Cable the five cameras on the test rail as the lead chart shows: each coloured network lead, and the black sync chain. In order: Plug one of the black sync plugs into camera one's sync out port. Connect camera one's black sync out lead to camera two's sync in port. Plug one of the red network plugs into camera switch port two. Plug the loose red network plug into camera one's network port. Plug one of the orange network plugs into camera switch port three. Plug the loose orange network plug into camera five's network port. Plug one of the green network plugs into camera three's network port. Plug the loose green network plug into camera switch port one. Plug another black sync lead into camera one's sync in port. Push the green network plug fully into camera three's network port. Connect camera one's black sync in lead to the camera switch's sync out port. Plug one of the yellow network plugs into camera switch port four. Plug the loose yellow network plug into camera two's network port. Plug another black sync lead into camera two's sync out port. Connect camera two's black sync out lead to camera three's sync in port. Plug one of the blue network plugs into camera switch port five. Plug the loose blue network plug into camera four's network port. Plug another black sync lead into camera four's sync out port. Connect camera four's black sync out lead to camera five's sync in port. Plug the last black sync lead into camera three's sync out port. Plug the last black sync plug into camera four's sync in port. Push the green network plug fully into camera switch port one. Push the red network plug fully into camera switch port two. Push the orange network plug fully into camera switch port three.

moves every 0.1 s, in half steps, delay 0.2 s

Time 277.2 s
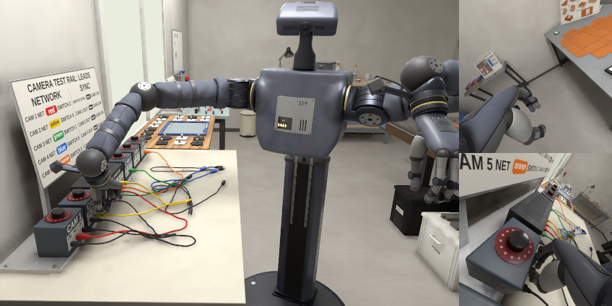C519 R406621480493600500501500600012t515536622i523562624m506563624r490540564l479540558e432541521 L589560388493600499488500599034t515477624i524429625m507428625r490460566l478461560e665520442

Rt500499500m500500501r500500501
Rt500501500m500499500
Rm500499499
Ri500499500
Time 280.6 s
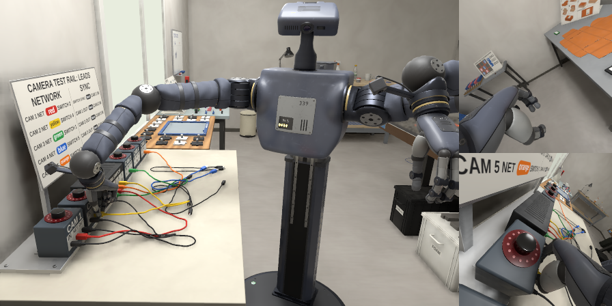C519 R403622479493600501504499600008t511536623i522558625m510559625r490543556l478542551e433543519 L589560388493600499488500599034t515477624i524429625m507428625r490460566l478461560e665520442

R505476502t500498500i499504500m501504500
R510464501t501493500i500508500m500507500r500499502l500499501
R522452499t503490500i501510500m499509500r500497503l500500503
R536444499500498500500t503492501r500498506l501498505
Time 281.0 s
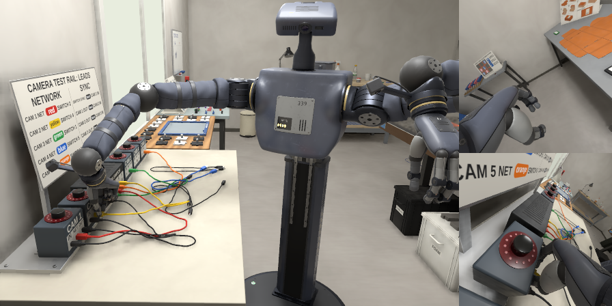C519 R404620480493600501503500600014t511532623i522561625m510562625r490543556l478542551e432540521 L588560388493600500488500599034t515477624i524429625m507428625r490460566l478461560e665520442

R546440498500484500500i501505500m498504500r500499504l500499503e496454522
R550442496500466500500i501502500l501497504e497454524
R540446494500450500500t501499500m498500500r500501504
R527452495502440499500l501499503
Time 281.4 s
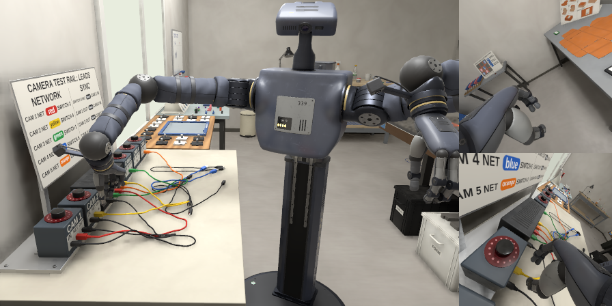C519 R410608480493600500498500600033t514523624i523570625m509571625r490540561l478540555e431533525 L588560388493600499488500599034t515477624i524429625m507428625r490460566l478461560e665520442

R516458496502436499500t501500500
R513460495502436499500r500500502
R513460495500436500500r500499501l500501501
R515462494500436500500
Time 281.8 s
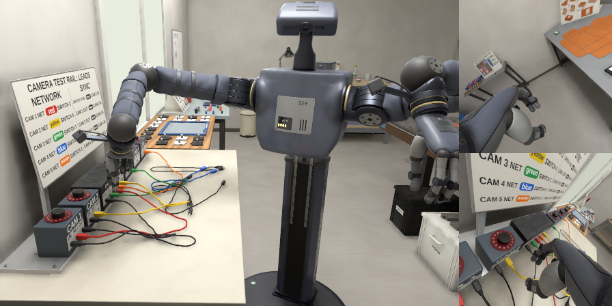C519 R417597478493600497457500590034t515522624i524571625m507571625r490541565l479538559e430526532 L589560388493600500488500599034t515477624i524429625m507428625r490460566l478461560e665520442

R513464495500436500500
R512462496500434500500e498484551
R511462494499434498500e498486556
R512462493499436498500
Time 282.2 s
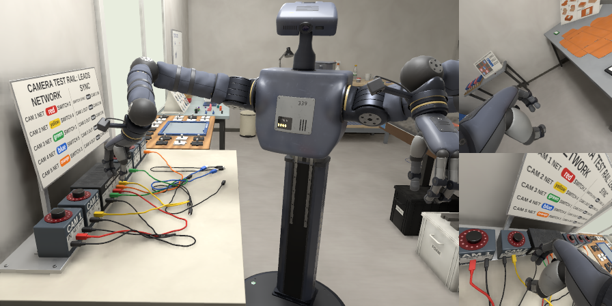C519 R420589477495600495420500560034t515523624i524571625m507571625r490540566l479539559e430522541 L589560388493600500488500599034t515477624i524429625m507428625r490460566l478461560e665520442

R513462495500436500500
R513462495500434500500
R512458493500436500500
R514456492500436500500
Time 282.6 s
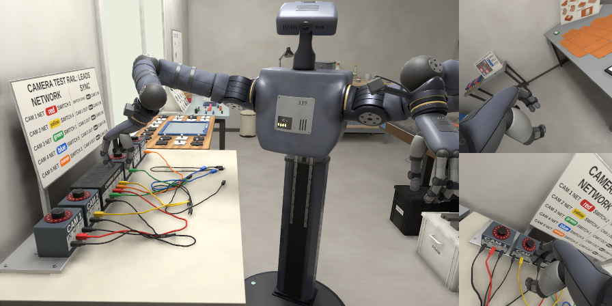C519 R423581476499600493401500515034t515523624i524571625m507571625r490540566l479539560e429520553 L589560388493600499488500599034t515477624i524429625m507428625r490460566l478461560e665520442

R515454494500440500500
R517450493500448500500
R519442492500468500500e506488515
R519440490500486500500
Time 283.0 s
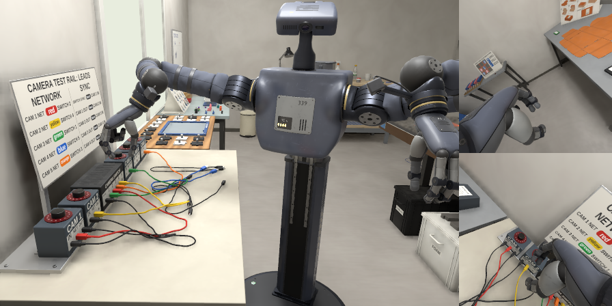C519 R426572474502600494405500469034t515523624i524571625m507571625r490540566l479539560e429523564 L589560388493600500488500599034t515477624i524429625m507428625r490460566l478461560e665520442

R514462492
R505486497
hold
hold
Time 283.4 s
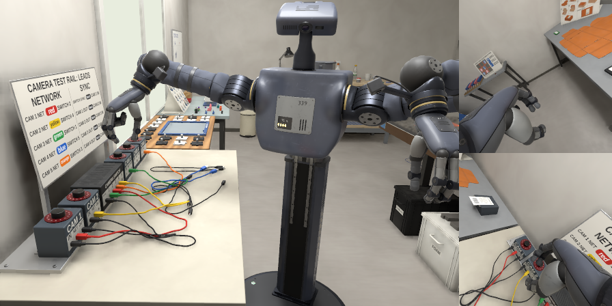C519 R430561473503600494411500454034t515523624i524571625m507571625r490540566l479539560e430520565 L589561388493600500488500599034t515477624i524429625m507428625r490460566l478461560e665520442

hold
B500500495
B500500487
B500500476
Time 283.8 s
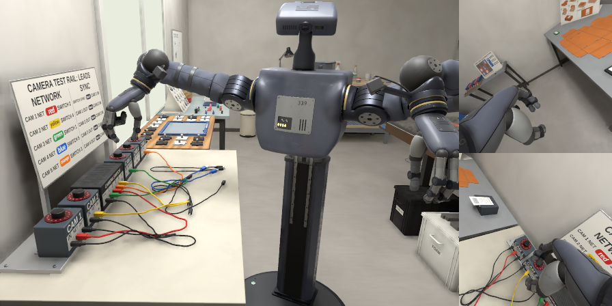C519 R430560473503600494411500455034t515523624i524571625m507571625r490540566l479539560e430520565 L588560388493600499488500599034t515477624i524429625m507428625r490460566l478461560e665520442

R499502503 L496498502 B500500467
R497502504 B500500458
L496500502 B500500450
L497500499 B500500442
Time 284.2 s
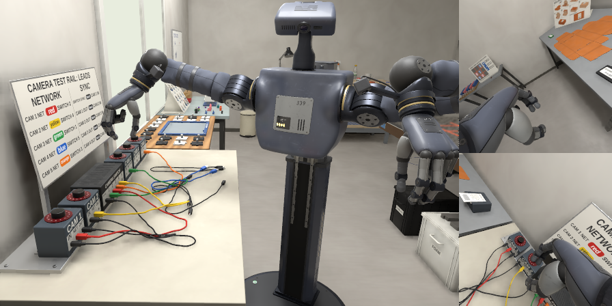C519 R426560481503600494408500460034t515523624i524571625m507571625r490540566l479539560e432520574 L579560387493600500494500600034t515477624i524429625m507428625r490460566l478461560e658520436

R501500502 B500500435
R499500503 B500500430
L499500503 B500500426
B500500422
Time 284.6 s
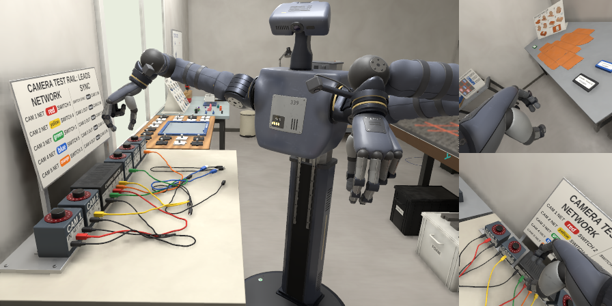C519 R418561506502600494403500476034t515523624i524571625m507571625r490540566l479539560e440521596 L553560387493600501511500599034t515477624i524429625m507428625r490460566l478461560e639520422

B500500419
B500500418
B500500419
B500500420
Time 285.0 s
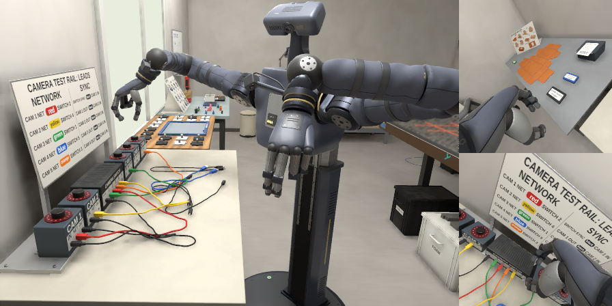C519 R414561542500600493400500499034t515523624i524571625m507571625r490540566l479539560e456521624 L518560395494600503533500594034t515477624i524429625m507428625r490460566l478461560e610520408

B500500422
B500500425
B500500430
B500500435
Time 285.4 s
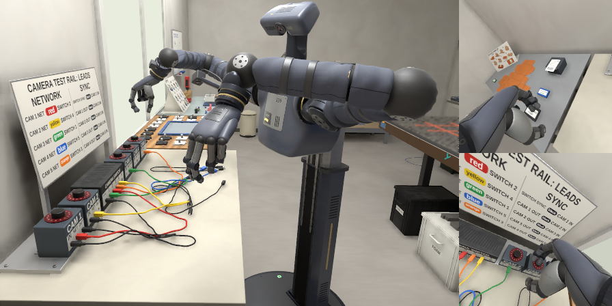C519 R419561578499600494403500523034t515523624i524571625m507571625r490540566l479539560e479521648 L484560411495600504555500584034t515477624i524429625m507428625r490460566l478461560e577520402

B500500442
B500500450
B500500459
R501498497 L501500497 B500500467
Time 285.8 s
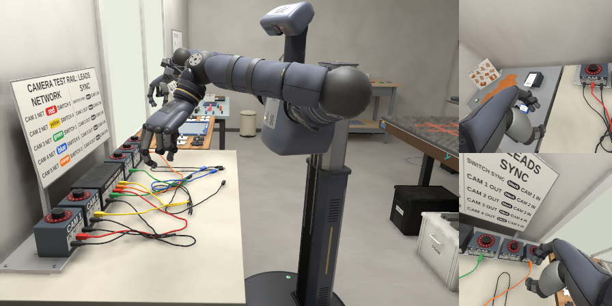C519 R429561607497600494409500542034t515523624i524571625m507571625r490540566l479539560e502521664 L460560430496600505570500571034t515477624i524429625m507428625r490460566l478461560e550520403

B500500476
L501500497 B500500486
R498500496 L503500496
hold
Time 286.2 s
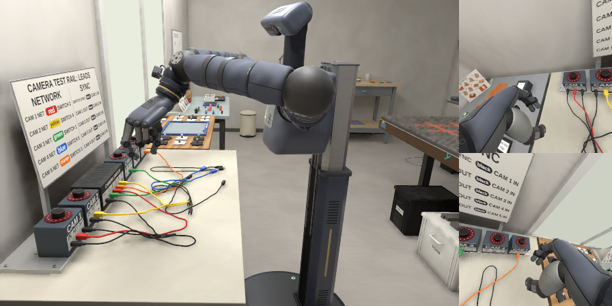C519 R437561621497600494414500551034t515523624i524571625m507571625r490540566l479539560e516521670 L450560441496600505577500564034t515477624i524429625m507428625r490460566l478461560e535520405

hold
hold
hold
L508518523500496500500
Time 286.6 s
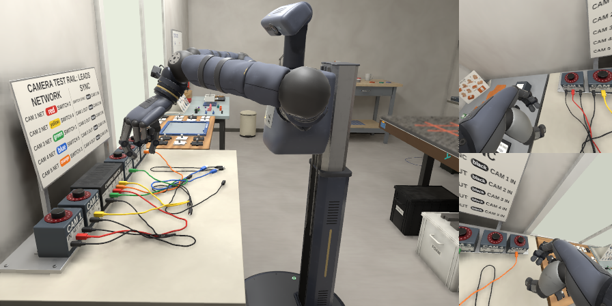C519 R437560621497600494415500552034t515523624i524571625m507571625r490540566l479539560e516520670 L449560442496600505578500563034t515477624i524429625m507428625r490460566l478461560e535520405

L515536544500488500500
L519546556500472500500
L520546558500456500500
L520546558500446500500
